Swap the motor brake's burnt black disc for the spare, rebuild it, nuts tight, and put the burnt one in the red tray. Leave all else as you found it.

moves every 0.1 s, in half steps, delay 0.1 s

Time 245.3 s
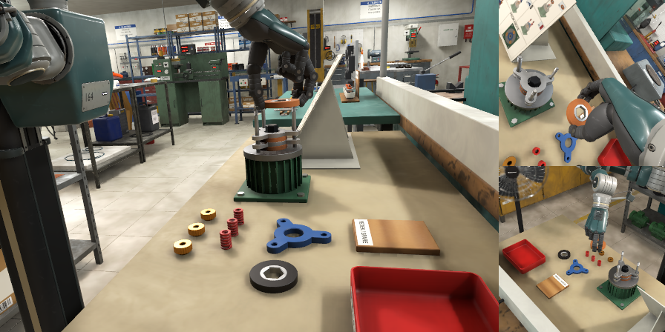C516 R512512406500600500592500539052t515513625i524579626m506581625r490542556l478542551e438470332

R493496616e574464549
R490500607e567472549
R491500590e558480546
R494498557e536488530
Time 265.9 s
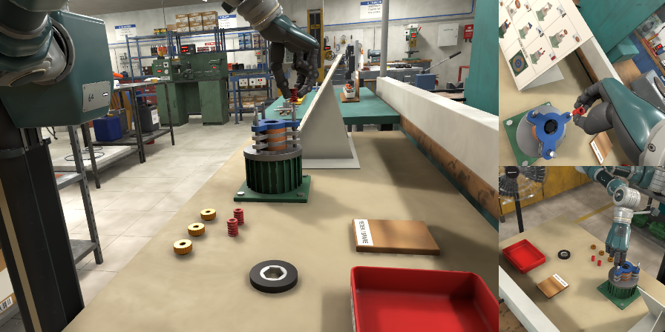C516 R521512427500600500592500539008t515534624i524557625m506557625r490543556l478542551e457464346

R499534502
R499532502
R497530501
R497528503t501510497i499494498m500497499e501506498
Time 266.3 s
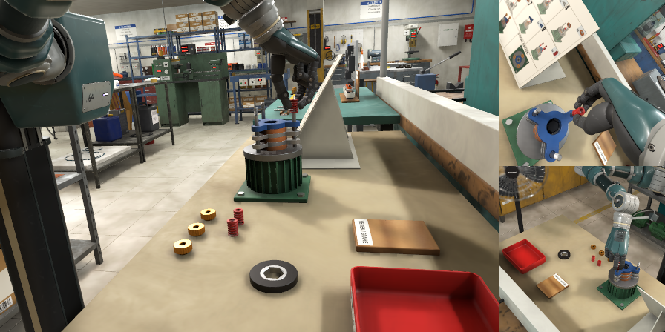C516 R521519427500600500592500539008t515534624i524557625m506557625r490543556l478542551e458468345

R499516504500502500500t500503499i500498499m500499499
Rt500499500i500501500m500501500
R497502501500502500500t500499500i500502500m500501500
R497500501t500498500i500502500m500502500
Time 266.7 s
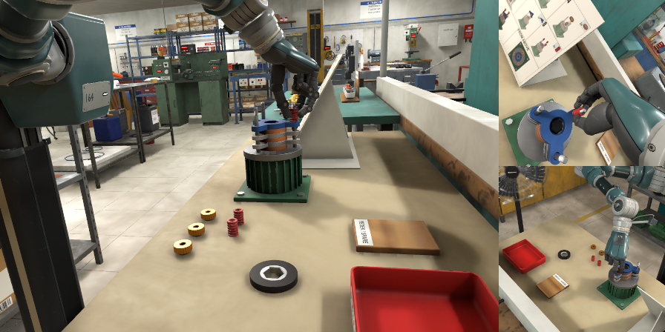C516 R521522427500600500593500538011t515532624i524558625m506558625r490543556l478542551e458467346

Rt500498500i500502500m500503500
Rt500495500i500507500m500507500r500499501l500499501
Rt500495500i500508500m500507500r500499502l501498504
Rt500497500r500498506l500499503
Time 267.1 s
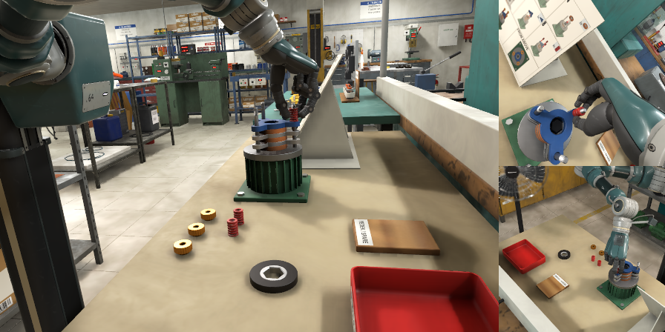C516 R521522427500600500593500537020t515528624i524563625m506563625r490542556l478542552e458467346

R499496502r500499504l501498505
R499480502l500500503
R499460504r500498503l500500503
R499448504r500498503l501500502
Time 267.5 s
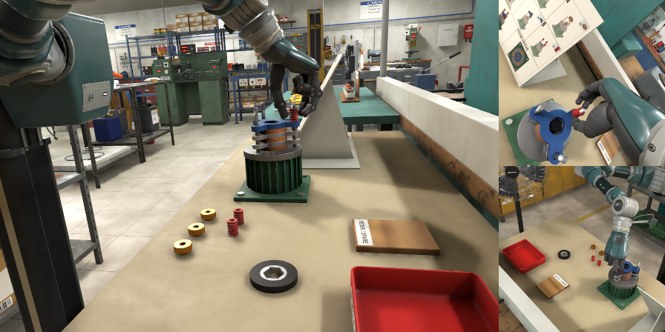C516 R521519427500600500593500538026t515526624i524568625m506567625r490541561l478540557e458466346

R496448499m501501500r500499503
R485454482l501500501
R471466462r500501501l500500501
R454482439r500501501
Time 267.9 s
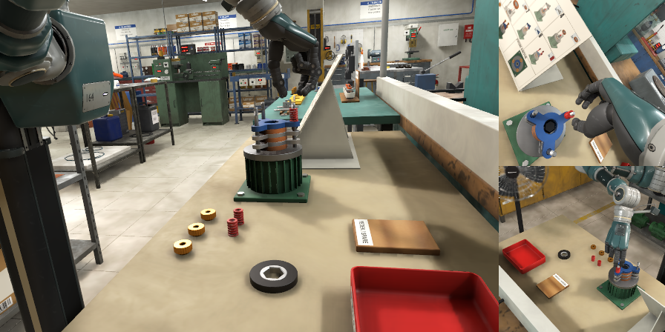C516 R520510426500600500593500538026t515526624i524568625m506567625r490539564l479540558e456464345

R443496420r500501501l500499501e418520439
R436504411
R436504411r500500501
R436510411499498502500
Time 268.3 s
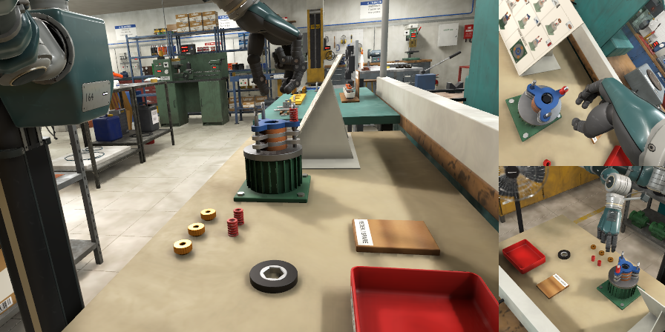C516 R510509410500600500593499537026t515526624i524568625m507567625r490540566l478539560e440467333

R438516412
R441536420
R446558430
R458580445
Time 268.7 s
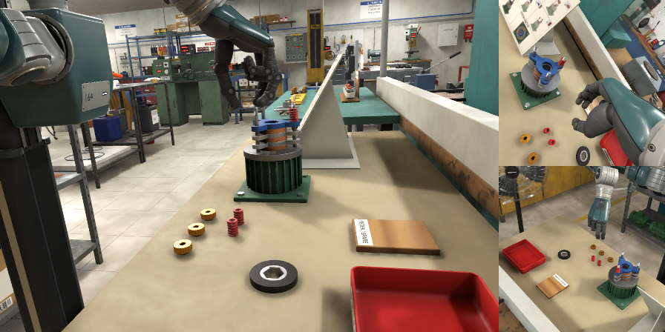C516 R496514390500600500592500538026t515526624i524568625m507567625r490540566l478539560e413481323

R470594460
R480604474
R484608484
R489600494
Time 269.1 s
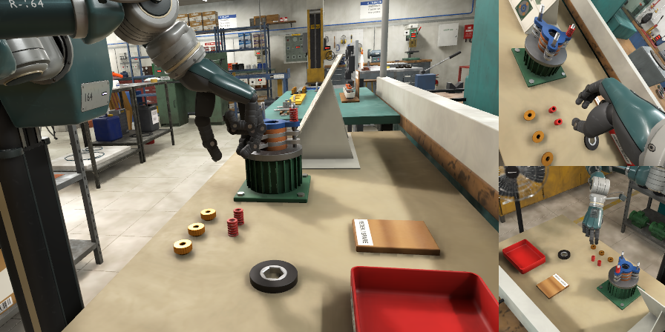C516 R491534382500600500592500538026t515526624i524568625m507567625r490540566l478539560e403486322

R494584500
R497552501
R499522502
R499504502
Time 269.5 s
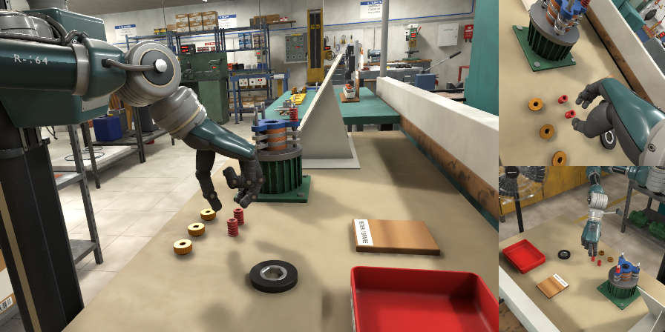C516 R490549381500600500592500538026t515526624i524568625m507567625r490540566l478539560e404487322

hold
hold
hold
R499518502
R499536502t500502500i499498500m500498500
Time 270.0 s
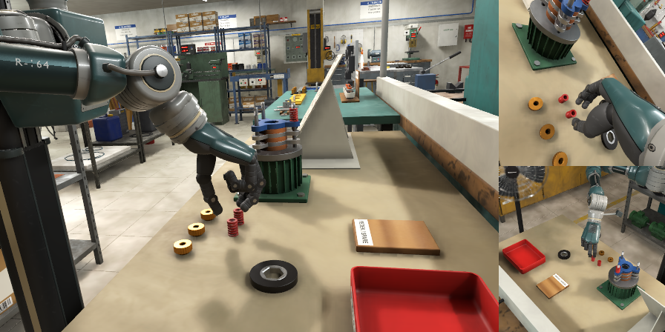C516 R490550381500600500592500538026t515526624i524568625m507567625r490540566l478539560e404487322

R497540501500498500500t500507500i499492500m500493500
R497530501t500504500i500496500m500497500
R497516503t501505499i500498499r500500499l501500499
Rt500500501i500498500m500499500r500501500l501500500
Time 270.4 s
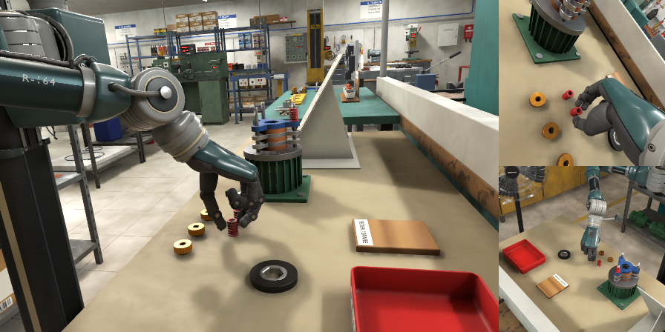C516 R490557381500600500592500539016t515531624i524562625m507563625r490540566l478539560e406488322

R499500504t500502501i500496501m500496501
Rt500503501
Rt500505500i500496500m500495500
Rt500505498i499497499m500499499
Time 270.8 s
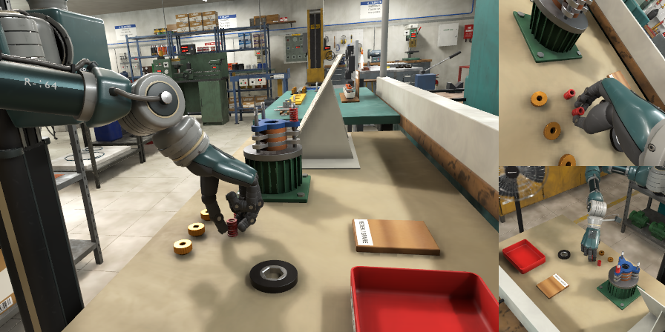C516 R490557381500600500592500539012t515533625i524560626m507560626r490541566l479539560e406488322

Rt501510497i499495498m499497498r500500497l500500498
Rt502514495i499493497m499496497
R499494502t502514495i499492497m500495497r500500497l501500497
R499464502i498491497m500494498r500500497
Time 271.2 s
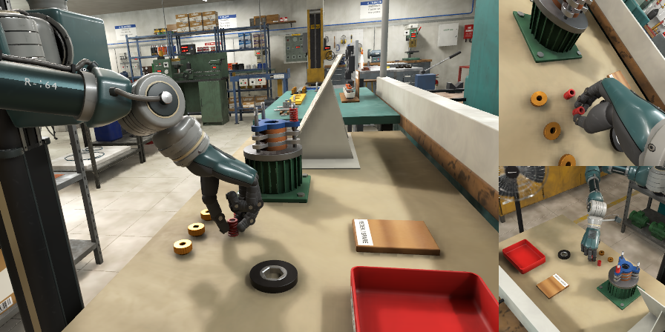C516 R490557381500600500592500539009t515535624i524559626m506559624r490541564l479539558e406488322

R499430502i498490497r500500497l501501497
R499404502r500500497
R501392503r500500497l500500498
R501388504t502513496m500496498l500500498
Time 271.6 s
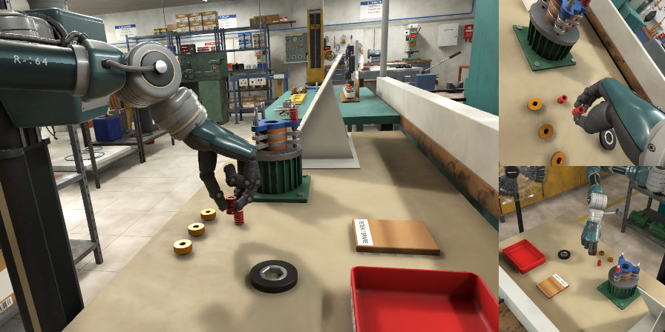C516 R490543381500600500592500539008t515535624i525559626m506558625r490541560l479540555e403487322

R502388511r500501497l500500498
R507394528
R514404550l500501498
R520424575e575454510
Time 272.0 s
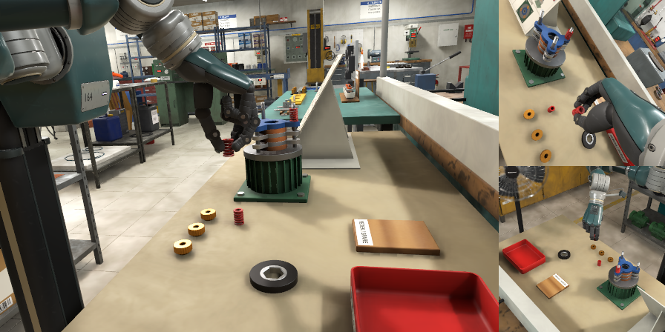C516 R491520384500600500592500539008t515535624i525559626m506558624r490541557l479540552e409483322

R525442592r499501499e588440516
R528460601
R528476607
R529484610
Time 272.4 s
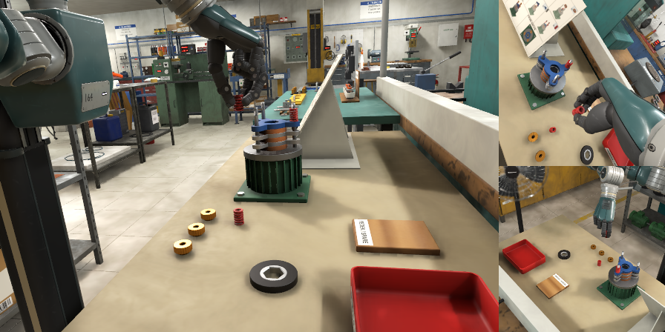C516 R496510403499600500592501539008t515535624i525559626m506558624r490542556l478541551e430471328

R529490610e598450554
R529494610
R528494607501502498500
R524496600
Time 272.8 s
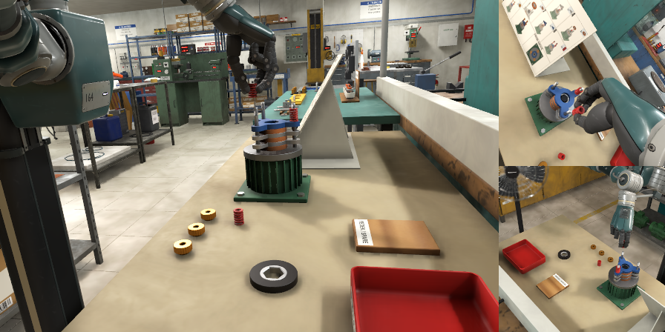C516 R503508425499600500592501539008t515535624i525559626m506558624r490542556l478541551e450461341

R521498586501500498500e561476560
R513498553
R505496523i497490496m500497499r500501499l500501500
hold
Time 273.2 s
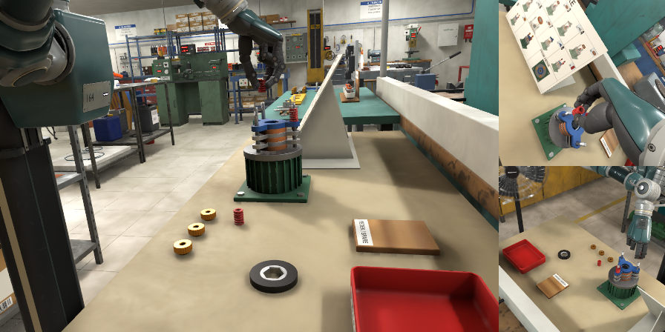C516 R507508440500600500592500539008t515535624i525559626m506558624r490542556l478541551e459458351

hold
R497500503
hold
R497502503
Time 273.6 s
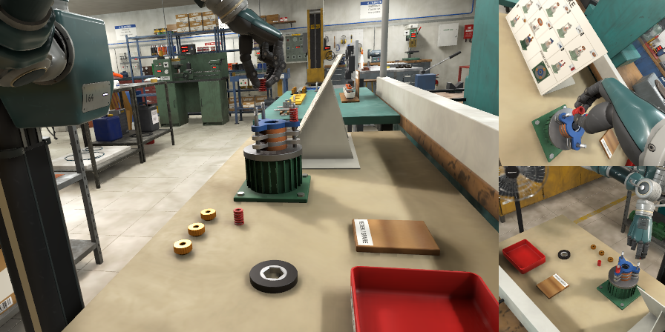C516 R506507440500600500592500539008t515535624i524559626m506558625r490543556l478542551e459458351

R497514503
R496526505
R496524505
R497514503
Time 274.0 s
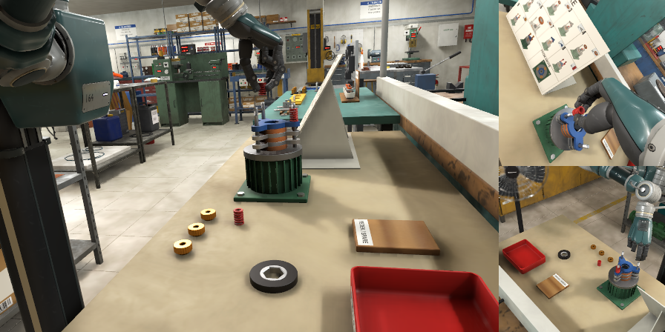C516 R506511440500600500592500539008t515535624i524559626m506558625r490543556l478542551e460459351

hold
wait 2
R499500502
R500500500
hold
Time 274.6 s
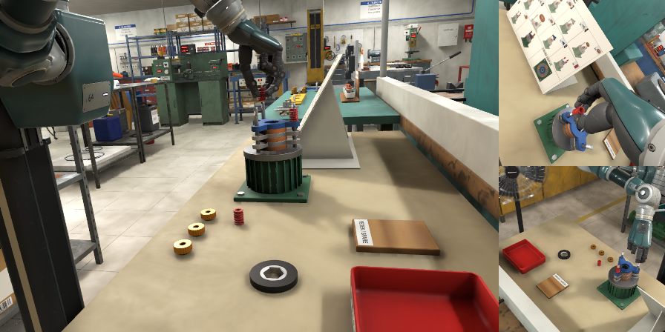C516 R506512440500600500592500539008t515535624i524559626m506558625r490543556l478542551e460460351

hold
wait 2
R499502502
R499514502
R499526502
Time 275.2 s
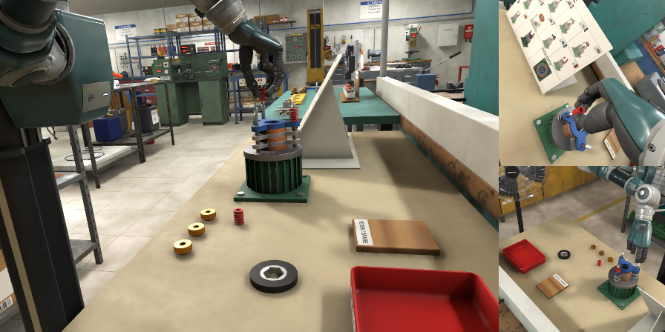C516 R506512440500600500592500539008t515535624i524559626m506558625r490543556l478542551e460460351

R497532503
R497532503
R497530503
R497526503t502510497i499492497m500498499e503508499
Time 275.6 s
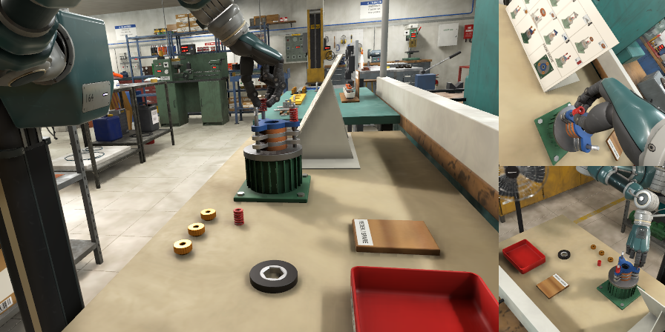C516 R506519440500600500592500539008t515535624i523559626m506558625r490543556l478542551e462464350

R499516504500502500500t501504499i500497499m500499500
R499504502t500499500i500501500m500501500
R499500502500502500500t500499500i499502500
Rt500499500i499502500m500502500
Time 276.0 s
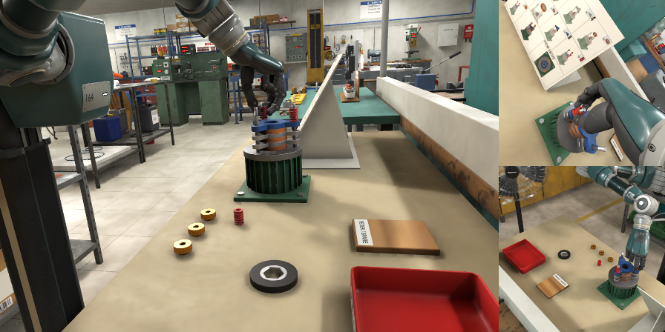C516 R506522440500600500593500538011t514533624i524560626m506559625r490543556l478542551e462464351

Rt500498500i500502500m500503500
Rt500495500i500506500m500506500r500499501l500499501
Rt501493500i500506500m500506500r500499502l500500503
Rt501496500r500498506l500499504
